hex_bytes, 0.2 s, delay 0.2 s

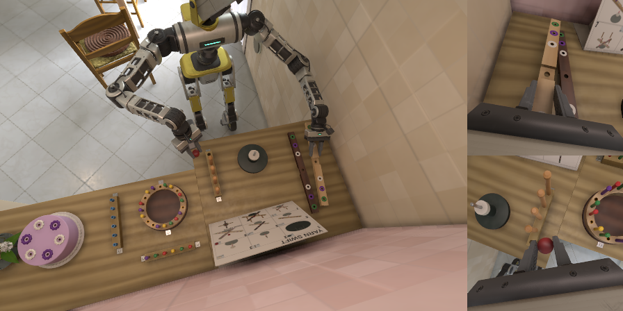R -111 909 328, 27 92 -27, -70 0 -71, 30. L 464 1031 379, 5 63 -77, -100 0 -7, 33. Base. Camera 1094, 5 94 33, 100 -6 0

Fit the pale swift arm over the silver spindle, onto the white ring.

800800800800800800D1387BA5277C7027F08B9CBD800800800
